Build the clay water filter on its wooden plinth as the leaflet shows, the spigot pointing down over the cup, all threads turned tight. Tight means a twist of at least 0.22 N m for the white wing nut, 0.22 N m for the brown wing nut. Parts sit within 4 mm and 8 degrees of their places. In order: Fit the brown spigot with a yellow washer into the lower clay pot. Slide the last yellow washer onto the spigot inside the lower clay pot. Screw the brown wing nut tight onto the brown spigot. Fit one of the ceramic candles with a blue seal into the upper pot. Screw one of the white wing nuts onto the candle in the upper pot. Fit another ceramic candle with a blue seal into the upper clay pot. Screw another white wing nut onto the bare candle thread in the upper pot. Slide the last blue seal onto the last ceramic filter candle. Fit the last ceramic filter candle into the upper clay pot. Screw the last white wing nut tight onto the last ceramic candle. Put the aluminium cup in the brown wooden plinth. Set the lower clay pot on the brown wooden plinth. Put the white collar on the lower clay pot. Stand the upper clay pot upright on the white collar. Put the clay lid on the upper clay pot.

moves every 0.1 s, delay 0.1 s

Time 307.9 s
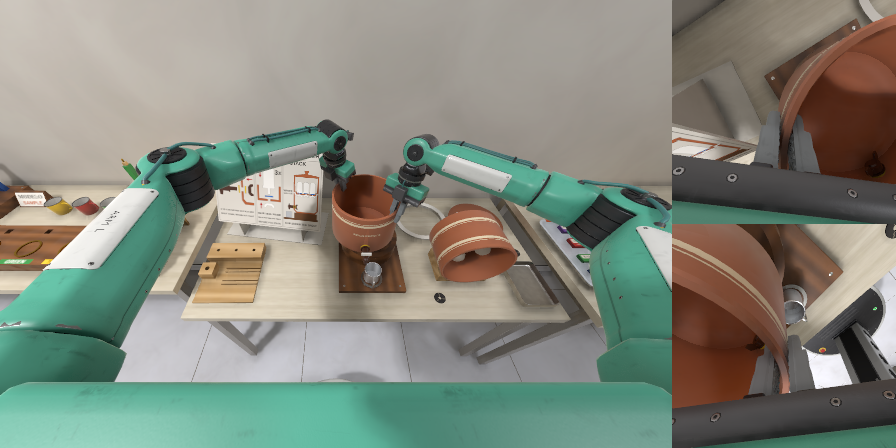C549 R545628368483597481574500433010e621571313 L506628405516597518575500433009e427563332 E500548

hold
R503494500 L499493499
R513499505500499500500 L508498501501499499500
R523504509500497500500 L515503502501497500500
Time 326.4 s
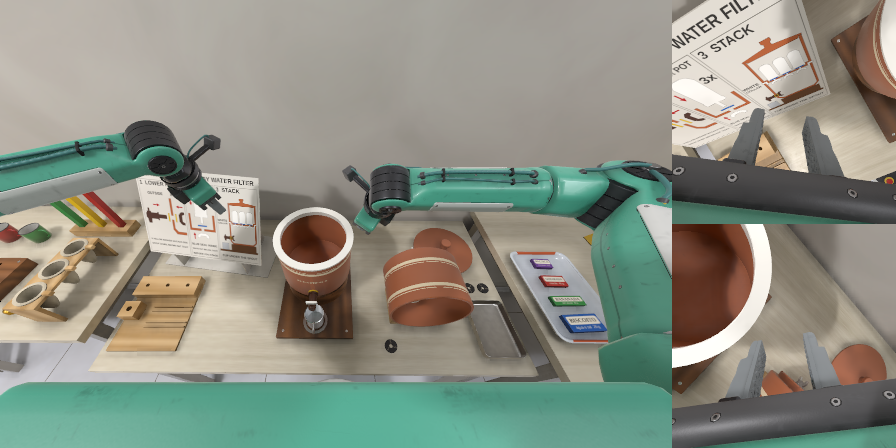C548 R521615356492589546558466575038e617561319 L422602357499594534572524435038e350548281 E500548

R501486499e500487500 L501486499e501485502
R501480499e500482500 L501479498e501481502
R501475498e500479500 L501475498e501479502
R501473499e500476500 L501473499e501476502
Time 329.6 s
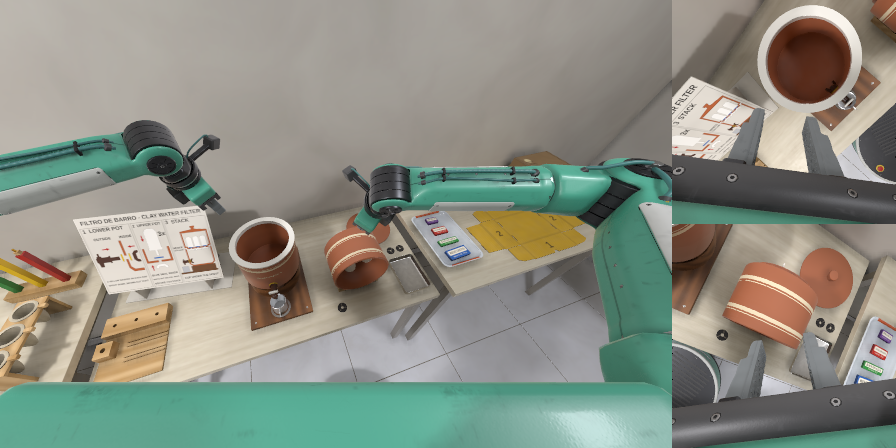C548 R521614355492589546558467575038e614559324 L422602357499594534572524435038e347548279 E500548

B436497421
B439498424
B443498428
B446498433
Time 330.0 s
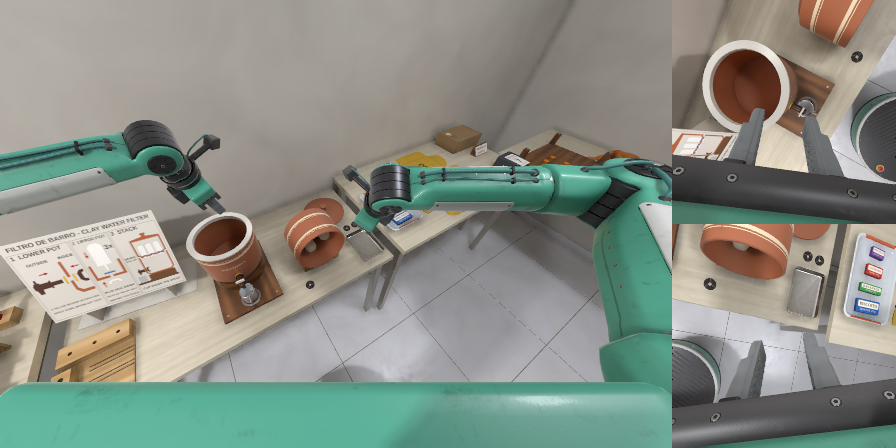C548 R521614356492588546558466575038e616560319 L422601357499594534572525435038e349548281 E500548

B453498441
B459498449
B467498459
B476498470
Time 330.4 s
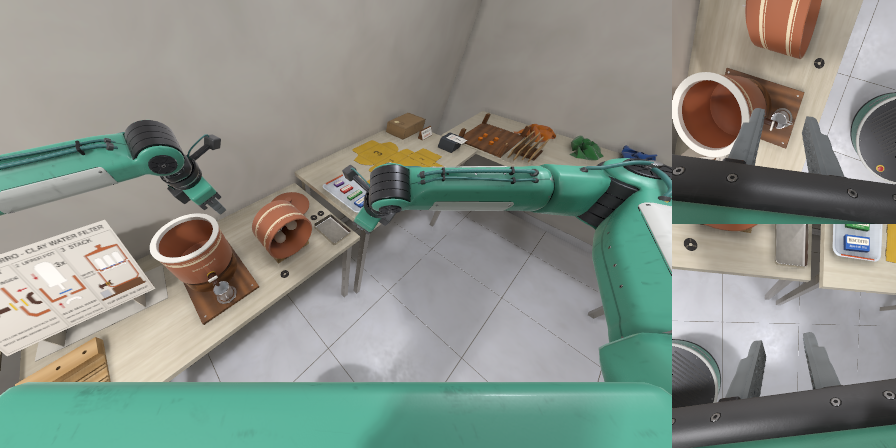C548 R521614356492589546558466575038e615560323 L422602358499594534572524435038e348548281 E500548

B486499482
hold
hold
hold
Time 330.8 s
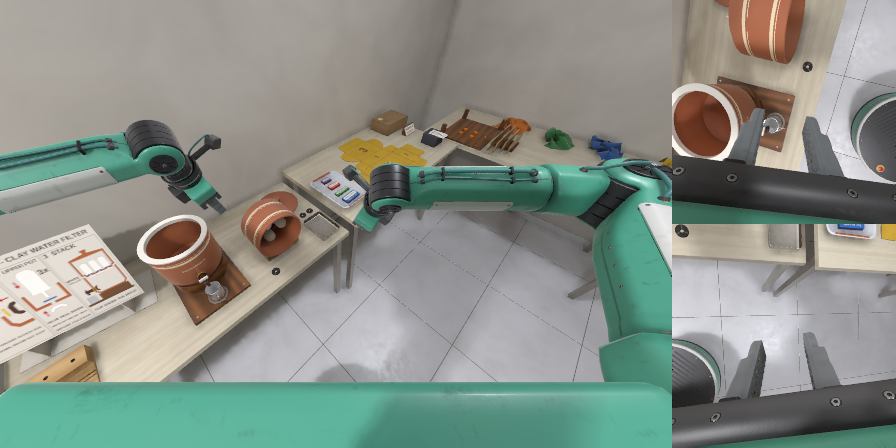C548 R521614357492589546558466575038e617560319 L422602358499594534572524435038e350548282 E500548

hold
hold
hold
hold
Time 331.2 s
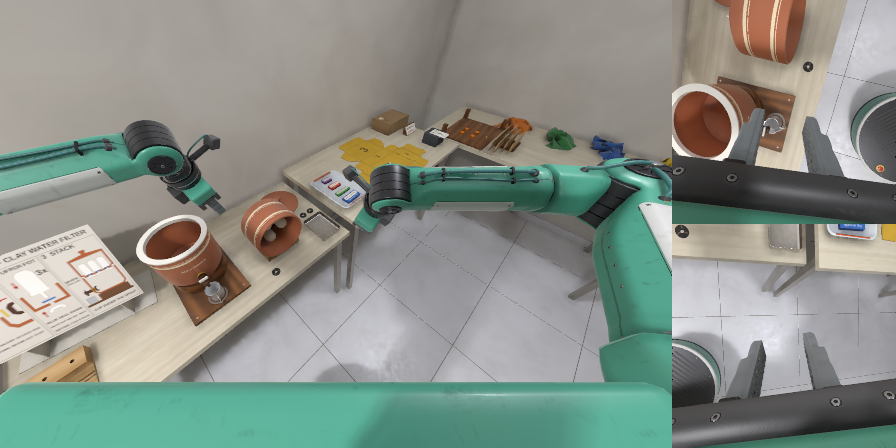C548 R521614355492589546558466575038e617560318 L422602357499594534572524435038e350548280 E500548

hold
hold
hold
R492500494504493498500 L505512509503499505513
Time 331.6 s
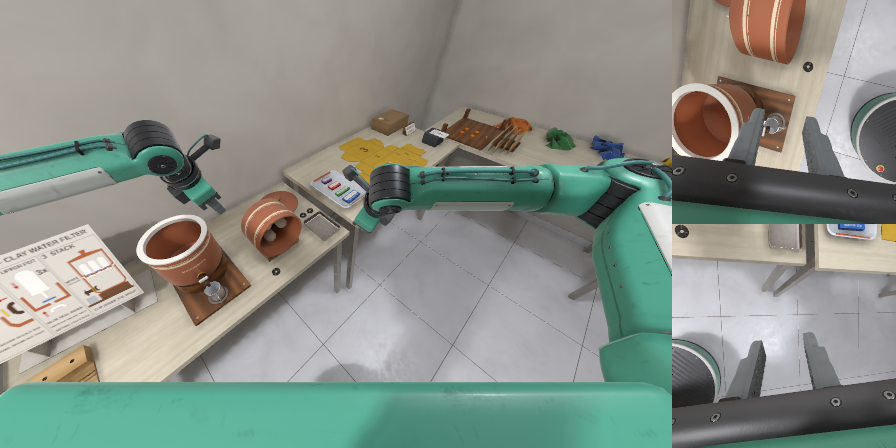C548 R521614356492589546558466575038e617560318 L422602357499594534572524435038e350548281 E500548

R483502489509487495500 L509527519506499511500
R477504487512482493500 L511537527507498514500
R474504486513480492500 L512540530508498515500
R472504484513479492500 L512541530509498516500e533512543
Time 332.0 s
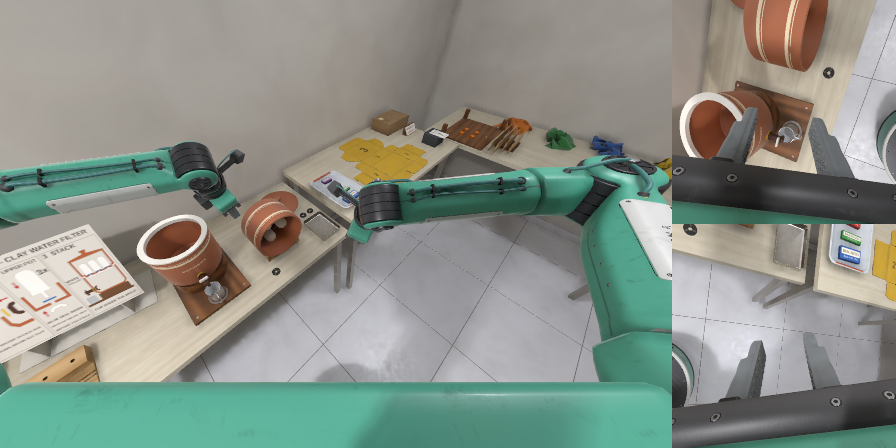C548 R515615353490584554542455579038e613560322 L425612365487591540569537438051e356550291 E500548

R471504483514478492500 L512540529510498516500e538514543
R471504483514478493500 L512539529510498516500e540518541
R471503482514479493500 L513539529510498516500
R471504482514479492500 L513540530510498516500
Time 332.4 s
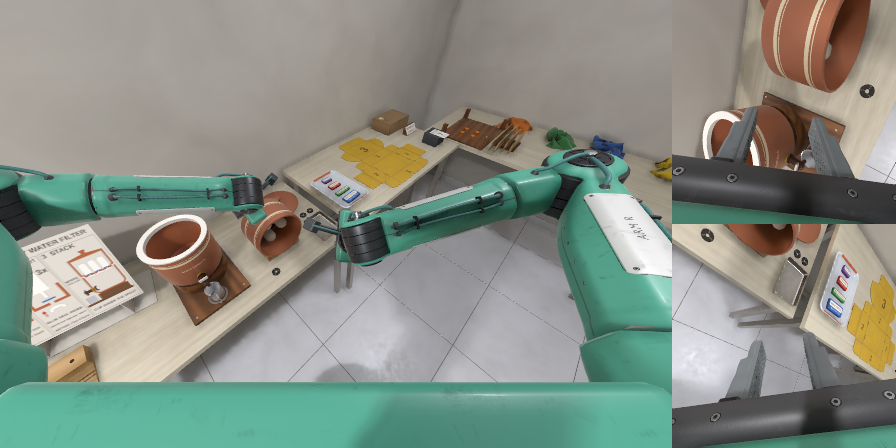C548 R500617345478572566507434575038e603560326 L430632380463577552558563448051e371556309 E500548

R471503484513480493500 L513539531511498516500
R474503485511482494500e478495507 L512540530511498516500e554531529
R480503487510485495500 L512538528511499516500
R485502489508488496500 L512534526511499515500
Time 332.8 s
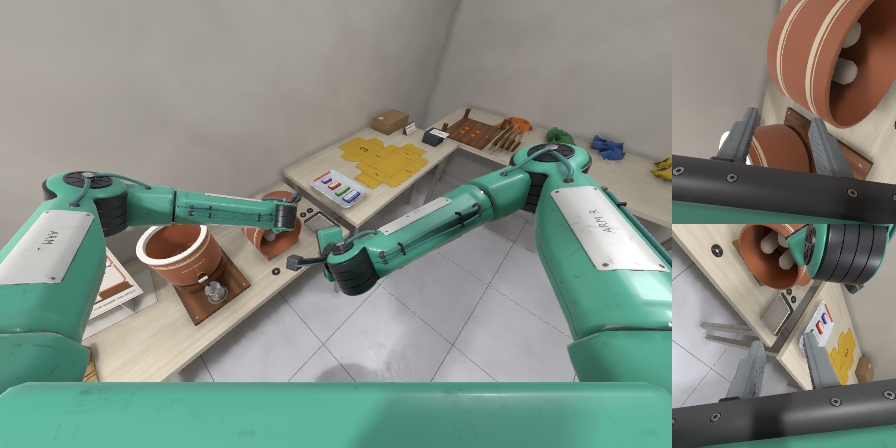C548 R489619339466562570480422559038e592560330 L435650393445558560542581460051e392568322 E500548

R489501492505492497500 L511530522510499513500
R494500495503496498500 L509523517508499510500
L506516512505500507500
L502508506503500504500
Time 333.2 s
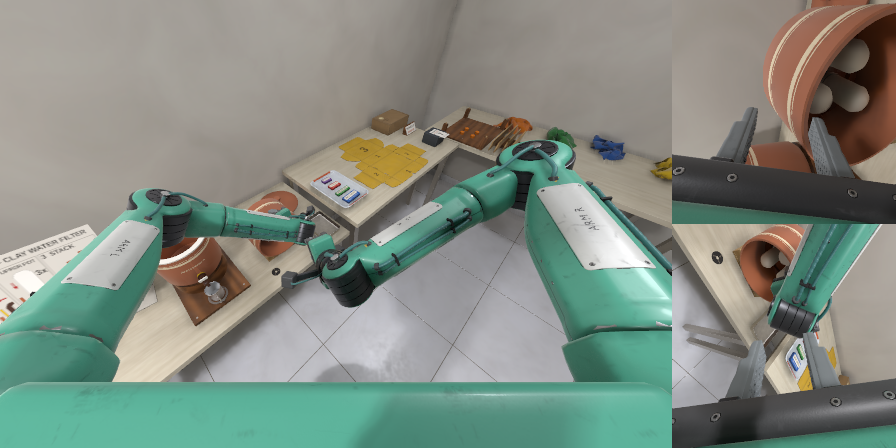C548 R484620336461559571471419551038e586559331 L439662402436540566528592472051e411582327 E500548

L500502501
hold
hold
R500499499
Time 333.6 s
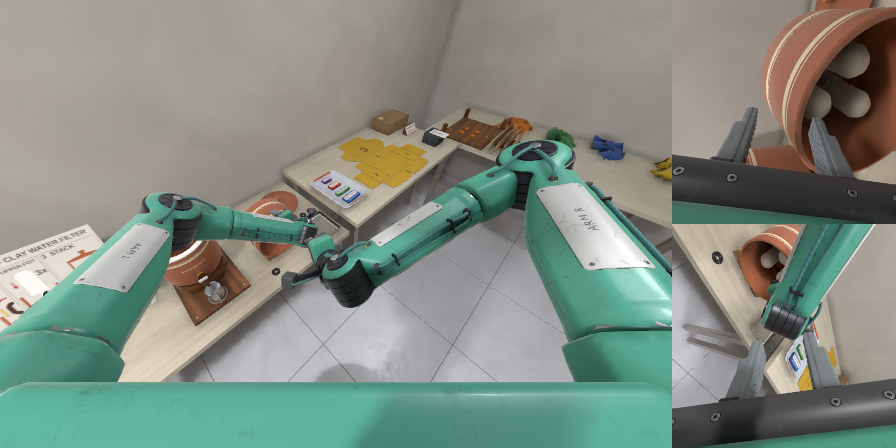C548 R484620336461559571471419551038e586559331 L440664403435537566526593473051e414585327 E500548

hold
R499499499 L500499500
R499499499
hold
L500499498
hold
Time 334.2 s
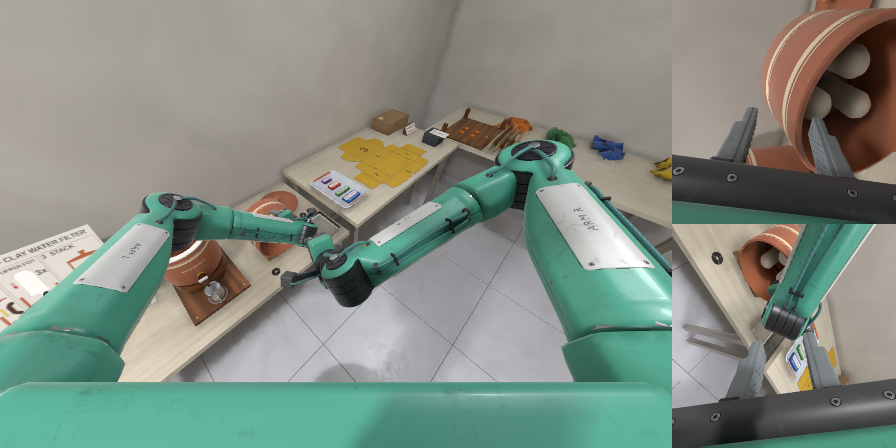C548 R484620336461559571471419551038e586559331 L440664404435537566526593473051e415585327 E500548

L499500500
L494504509500501500500
L489509517e508505500
L484511521500501500500
L482511520
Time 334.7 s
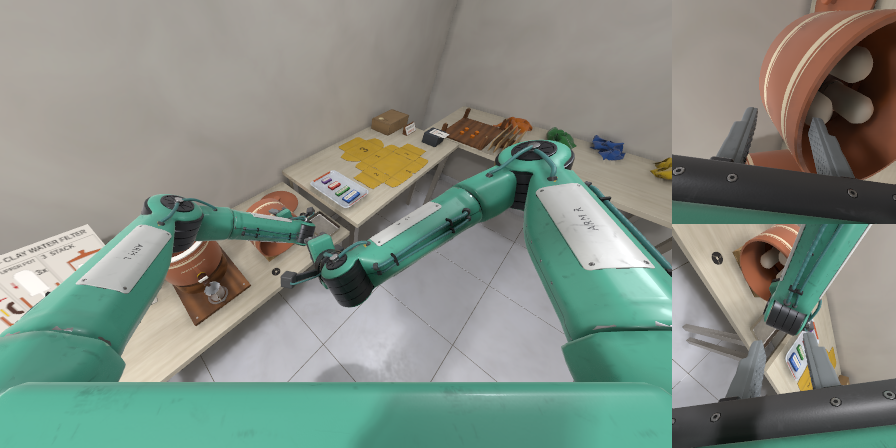C548 R484620336461559571471419551038e586559331 L437666408435537567526593473051e416586327 E500548

L483509516
L487506512
L493502506
hold
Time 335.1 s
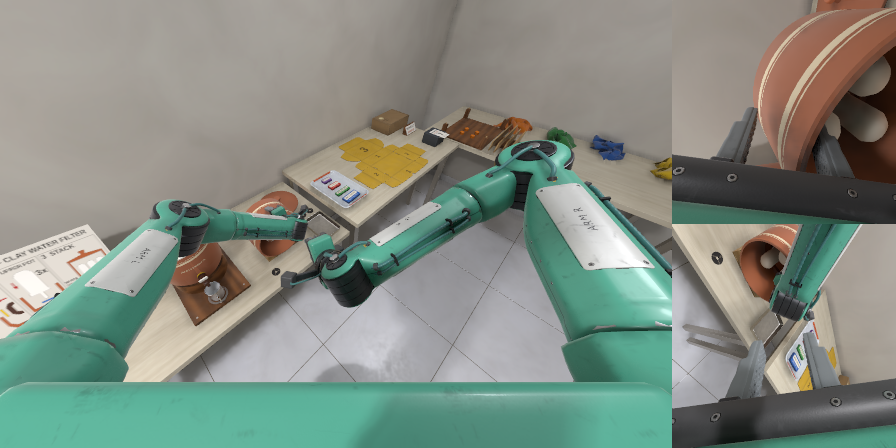C548 R484620336461559571471419551038e586559331 L431670415436537567526593473051e417589326 E500548

hold
L500499499500500500460
L500499499500500500460
L501499499500500500460
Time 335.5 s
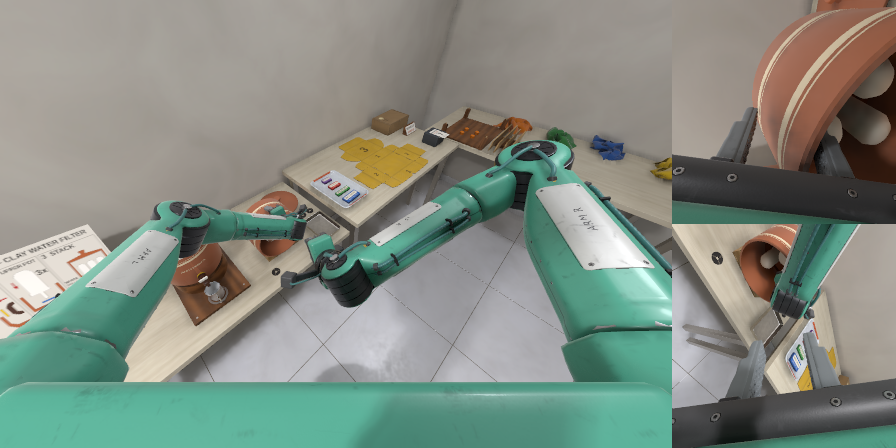C548 R484620336461559571471419551038e586559331 L429671416436537567526593473050e417590326 E500548

L501497499500500500469
L502499498
L496495504
L487490513
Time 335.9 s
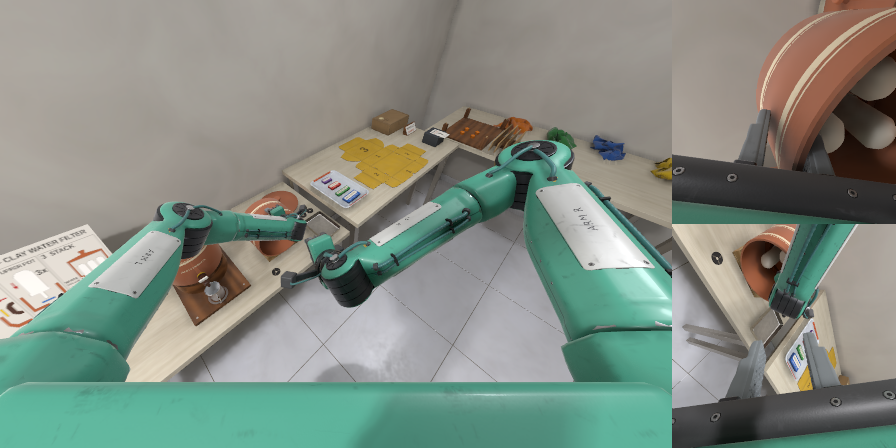C548 R484620336461559571471419551038e586559331 L429670417435534568523594476027e418590326 E500548

L480487520
L478486523
L480483521494501495500
L484478517493500494500e493482503
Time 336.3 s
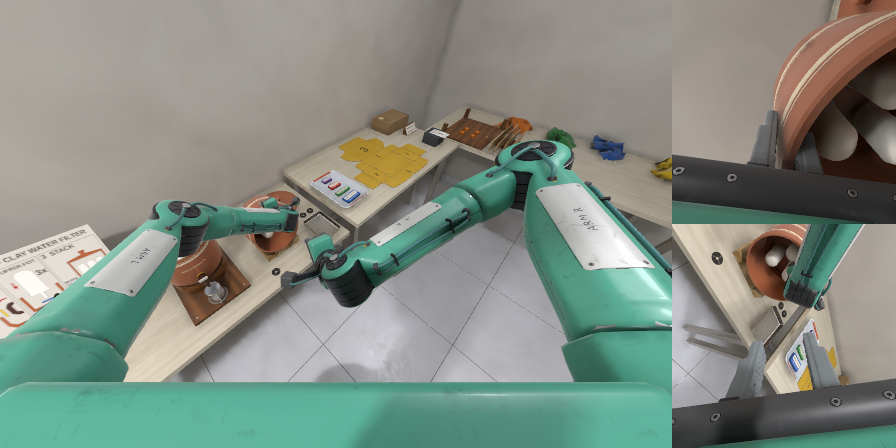C548 R484620336461559571471419551038e586559331 L420666426435533568523594476011e417589326 E500548

L489466512491500492500
L491452509491500491500
L493445506494500492500
L496441503496500494500
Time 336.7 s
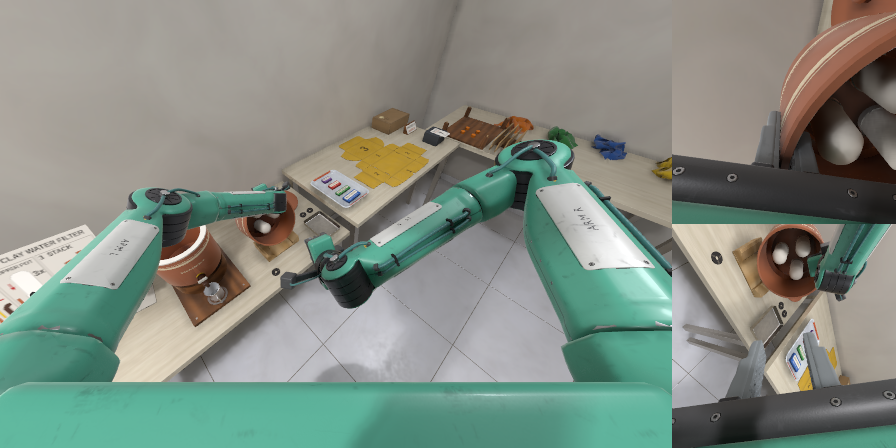C549 R484620335461559571471419551038e587559329 L414658430440550563533587463008e410579325 E500548

L498442502499501497500e486467500
R500499500 L501444500500502498500
R490500510 L505449495501504499500
R478501522 L507448492502505500500
